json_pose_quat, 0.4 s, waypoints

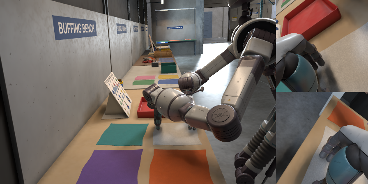R 381 158 32, 0 0 -100, -24 97 0, 60, tips 22 17 153, 30 98 155, 6 98 154. L 574 203 36, 0 0 -100, -23 97 0, 59, tips 21 -18 154, 30 -98 154, 6 -98 154. Base. Camera 208 1539 586, 33 -91 -24, -94 -33 -5
{"right": {"position": [0.381, 0.158, 0.032], "rotation": [0.001, -0.119, 0.993, -0.001], "gripper": 0.060, "thumb": [0.022, 0.017, 0.153], "index": [0.030, 0.098, 0.155], "middle": [0.006, 0.098, 0.154]}, "left": {"position": [0.574, 0.203, 0.036], "rotation": [0.002, -0.117, 0.993, 0.002], "gripper": 0.059, "thumb": [0.021, -0.018, 0.154], "index": [0.030, -0.098, 0.154], "middle": [0.006, -0.098, 0.154]}, "base": [0.000, 0.000, 0.000]}

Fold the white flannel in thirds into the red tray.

{"right": {"position": [0.381, 0.158, 0.027]}, "left": {"position": [0.574, 0.204, 0.031], "thumb": [0.021, -0.019, 0.154], "index": [0.030, -0.097, 0.155]}}
